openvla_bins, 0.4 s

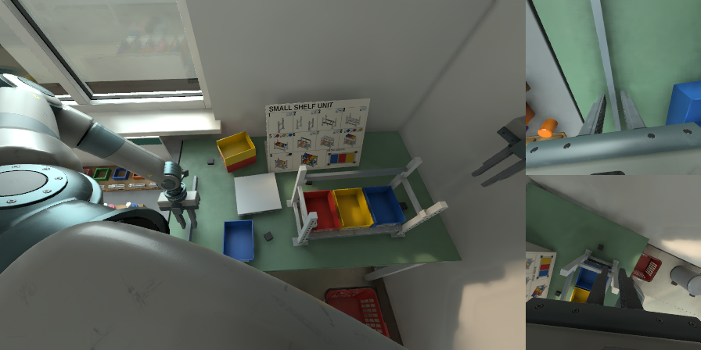R 595 6 604, 0 52 85, 31 81 -50, 22. L -283 192 865, 2 73 68, 100 -5 3, 32. Base. Head 27 58. Camera 865, 0 -53 -85

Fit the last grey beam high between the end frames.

128 128 128 128 128 128 45 128 130 131 129 128 128 63 128 128 128 128 128
